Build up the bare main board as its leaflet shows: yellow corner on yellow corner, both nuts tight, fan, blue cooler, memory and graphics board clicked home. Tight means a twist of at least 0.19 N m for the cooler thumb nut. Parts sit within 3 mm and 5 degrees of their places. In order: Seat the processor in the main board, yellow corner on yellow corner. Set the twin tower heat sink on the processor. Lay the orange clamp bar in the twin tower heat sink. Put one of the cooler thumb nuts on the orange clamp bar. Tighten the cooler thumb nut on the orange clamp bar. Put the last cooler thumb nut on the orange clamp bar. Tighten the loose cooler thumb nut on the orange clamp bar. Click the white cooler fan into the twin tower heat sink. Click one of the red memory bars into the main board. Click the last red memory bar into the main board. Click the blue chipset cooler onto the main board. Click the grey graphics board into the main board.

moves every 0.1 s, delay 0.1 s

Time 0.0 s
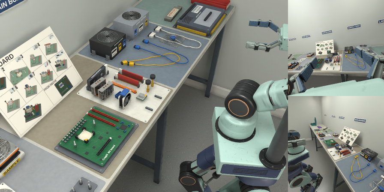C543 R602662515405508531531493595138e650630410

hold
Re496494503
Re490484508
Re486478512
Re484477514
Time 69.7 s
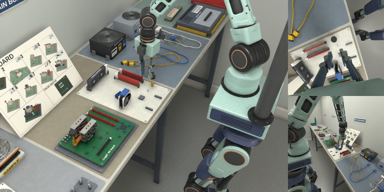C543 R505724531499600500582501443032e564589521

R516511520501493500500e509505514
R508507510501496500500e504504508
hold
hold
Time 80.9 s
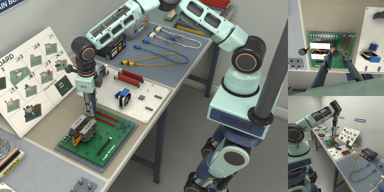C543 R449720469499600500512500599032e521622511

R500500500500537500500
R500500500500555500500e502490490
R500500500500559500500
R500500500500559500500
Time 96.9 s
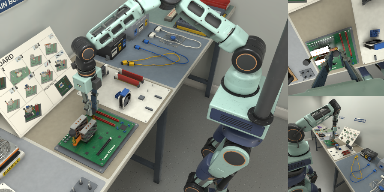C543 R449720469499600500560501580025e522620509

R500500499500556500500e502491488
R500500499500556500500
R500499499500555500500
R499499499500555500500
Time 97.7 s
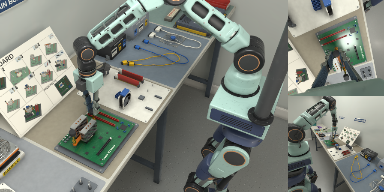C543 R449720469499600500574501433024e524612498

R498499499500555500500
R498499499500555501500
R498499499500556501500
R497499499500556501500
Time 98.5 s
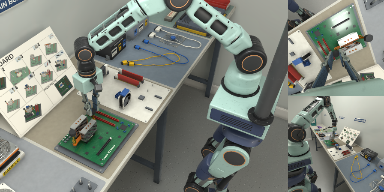C543 R449720469500600500427500432024e525608485

R498499500500544501500
R498499500500536501500
R498499500500529501500
R498499500500521501500
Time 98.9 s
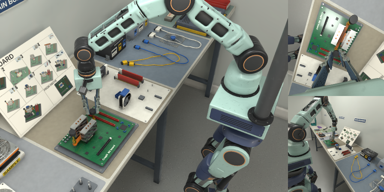C543 R449720469499600500401499486024e525607479

R498499500500514501500
R499499500500511501500
R500500500500498500500
hold
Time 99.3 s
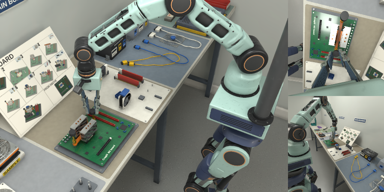C543 R449720469499600500400499505024e526607477

hold
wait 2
R500500500500499500510
R500500500500499500508
hold
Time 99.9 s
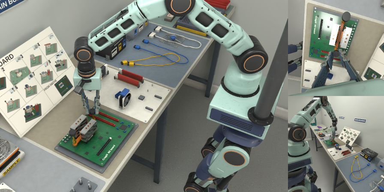C543 R449720468499600500400499500025e526607477

hold
R500498500
R501487501500501500500
R503476503498505500500
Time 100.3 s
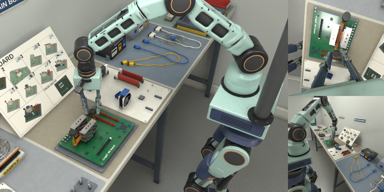C543 R449720469499600500400499499032e526607477

R509468509494516501500
R514469515491526501500
R518476519489532502500
R519487520488534504500
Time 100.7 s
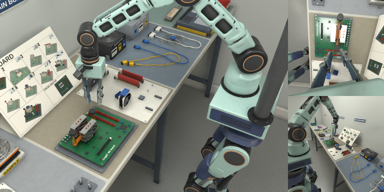C543 R453708472497600493402499522032e533599481

R519494521489535506500
R518496521490535507500
R518499520491535508500
R518501521492535509520
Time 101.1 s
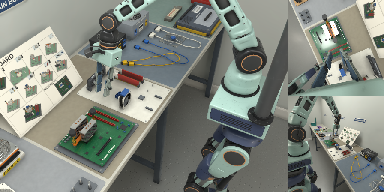C543 R461704481481596481426499568032e547588487

R518503521493535510500
R518504521495535511500
R517506520497534511500
R517507520498533511500
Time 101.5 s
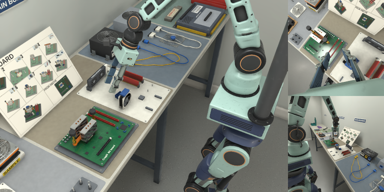C543 R469705490457589488471500596052e561581489

R514509518500527508500
R512509515501520506500
R509509511501516505500
R508508510501516506500e495504516
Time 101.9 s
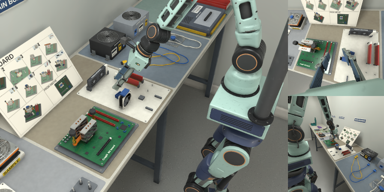C543 R475708497444583507512499599052e566579495

R509515511502519506500
R512526515502524508500
R511530513502520507500
R506526507502511504500
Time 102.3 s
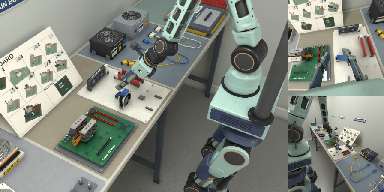C543 R480715503441576526540500592052e558584502

R502516503
hold
hold
R500500500
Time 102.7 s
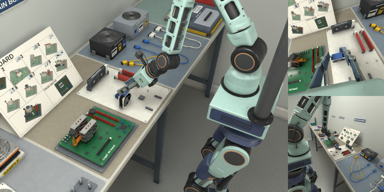C543 R481722505441574533549500587052e549591506

R500506500
R501510500500501500500
R500509500
R500505500
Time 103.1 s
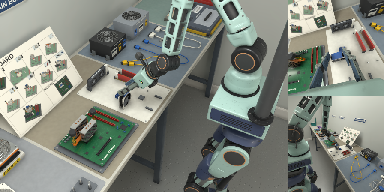C543 R482725505441574533549500587052e546592507

R500502500
R500501500
hold
hold
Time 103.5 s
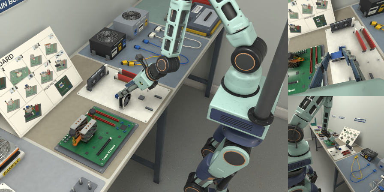C543 R481726504441574533549500587052e545594508

R500500500501500500478
hold
hold
hold
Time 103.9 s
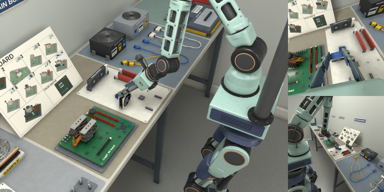C543 R481726504441573534550500587044e544594508

hold
hold
hold
hold
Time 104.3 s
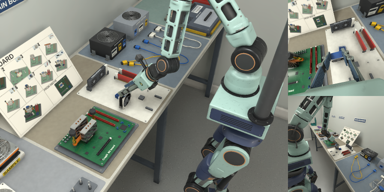C543 R481726504441573534549500587043e544594508

R498489497
R495477493
R489467485
R483464477
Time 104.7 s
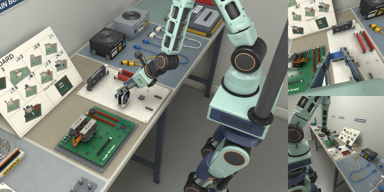C543 R480720502441573534550500587043e548590505

R478466472
R475467468
R475470467
R475472467
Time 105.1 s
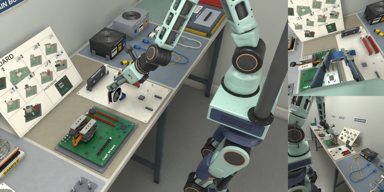C543 R470705490442573534550499587043e556584494

R474474467
R473475465
R473477464
R472480463
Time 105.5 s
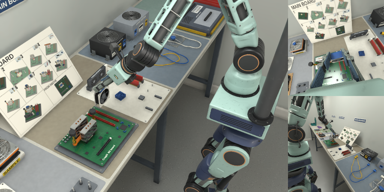C543 R459694475442574535550499587043e554584490

R471487461
R471497462e469520492
R475514469
R482528478
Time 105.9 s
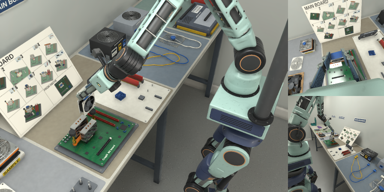C543 R447690459442574535550499586043e543590486

R490530488
R497523495
R500512500
hold
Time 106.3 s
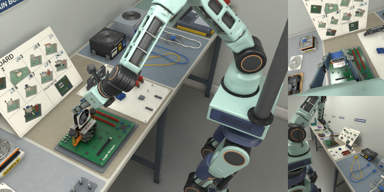C543 R443701454441573535550499587043e533599482

hold
hold
R501503500
R501505500
R500506500
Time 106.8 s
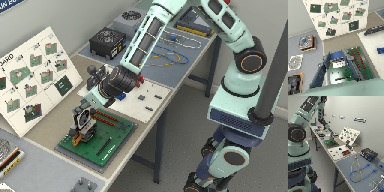C543 R443702454441573534550499587043e533599482

R500506500
R500508500
R501510500
R501511500
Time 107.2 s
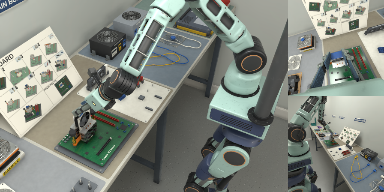C543 R443705455441573534550499587043e532600482

R500512500
R500513500
R500513500
R500511500
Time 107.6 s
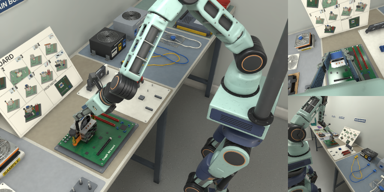C543 R443710455441573534550499587043e529603481

R500510500
R500511500
R500511500
R500512500
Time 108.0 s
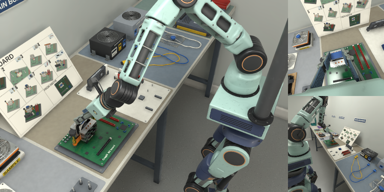C543 R443715454441573534550499587043e527605480

R500515501
R500515501
hold
R500510501
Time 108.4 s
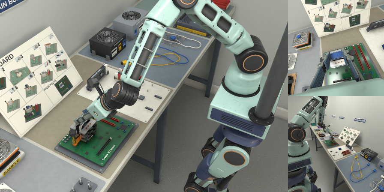C543 R443715454440572535550499587043e527606479

R500505501
R500502501
R500499501
hold
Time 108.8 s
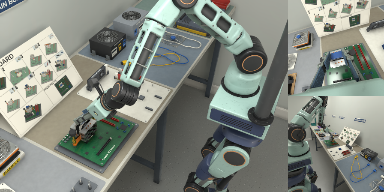C543 R443715454440572535550499587043e527605480

hold
R500499501500500500510
R500499501500500500508
hold
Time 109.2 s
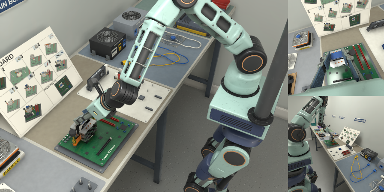C543 R443715454441573534550499587044e527605480

hold
R501493501
R502481504
R507477516
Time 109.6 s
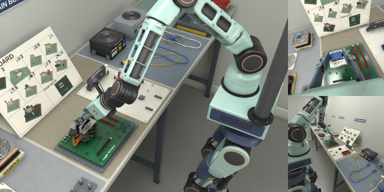C543 R443714455441573534550499587051e528604480

R515484533
R520495546500500500463
R521505550
R521512549500500501500e514490521
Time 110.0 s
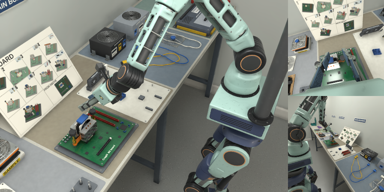C543 R449707467440573534550500587049e537595487

R522515550
R522514549501500500500
R521513549501500500500
R521513549
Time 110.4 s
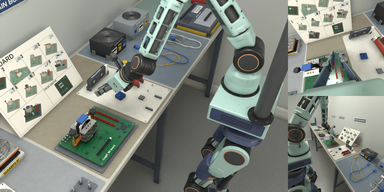C543 R458712489439572534549500587014e543591495

R522514549
R522515550501500500500
R521514550501500501500
R521514549
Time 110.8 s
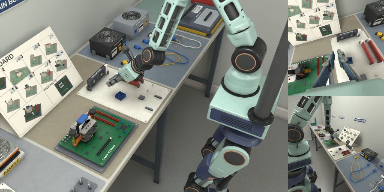C543 R468718510439571534549500587014e547591505

R522514550
R521515548
R520518545501500501500
R516520537
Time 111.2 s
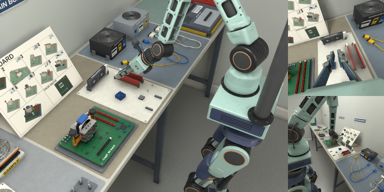C543 R477725531438571534549500587014e552594520

R510520524
R504515512
R502507504
hold
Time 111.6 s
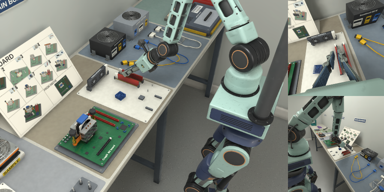C543 R482733542438570535549500587014e553601532

hold
hold
R499507500
R499513500
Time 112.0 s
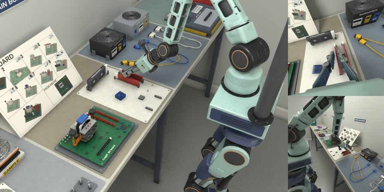C543 R482733542438570535549500587014e553601532

R499515500
R500513500
R501510500
R501506499
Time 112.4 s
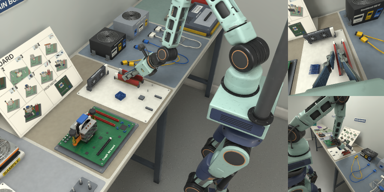C543 R482738543438570535549500587014e550607536

R500502500
hold
R500500500499501500486
hold
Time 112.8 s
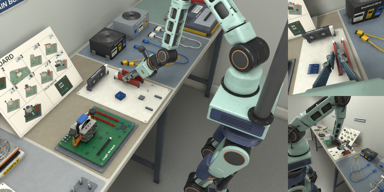C543 R482740542438570535549500587014e549608536

R500500500500500500500
hold
hold
hold
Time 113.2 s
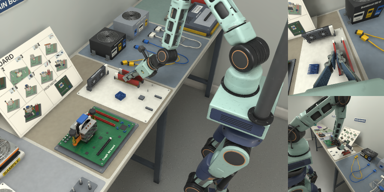C543 R482740542438570535549500587005e549608536

hold
hold
R500487500
R499472499
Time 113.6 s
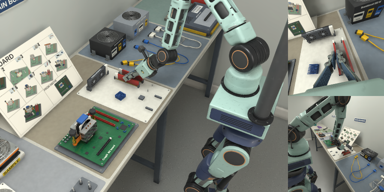C543 R482740542438570535549500587005e549608536

R499458495
R496453490
R492457478
R487466466
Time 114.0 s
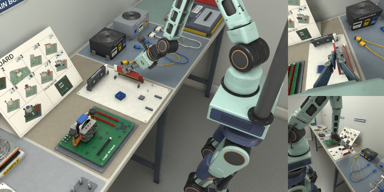C543 R481724540438570535549500587005e558594526

R483484457
R480500452e478501473
R480510451
R480512450
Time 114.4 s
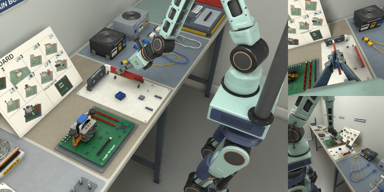C543 R475716523438570535549500587005e555588510

R481511449
R481511450
R481511450
R481512451
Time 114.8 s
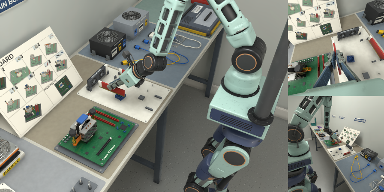C543 R466721502438570535550500587005e542594502

R482514453
R483517457
R488519469
R493518483
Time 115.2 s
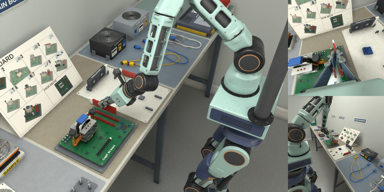C543 R458727481438570536550500587005e529604493

R497511493
hold
hold
hold
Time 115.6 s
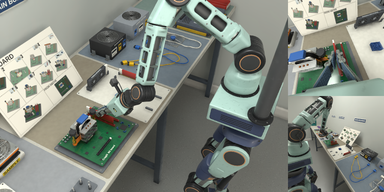C543 R456732476438570535549500587005e525609491

R500502500
R500504500
R500506501
R500507501
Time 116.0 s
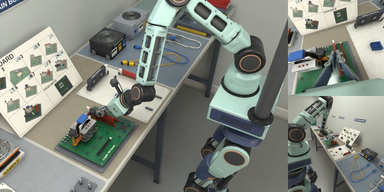C543 R456733476438570535549500587005e524609491

R500506500
R500505500
hold
hold
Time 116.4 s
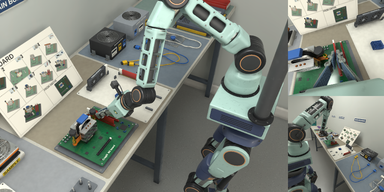C543 R456735476438570535549500587005e523611491

R500507500
R500512500
R500518500
R500522501
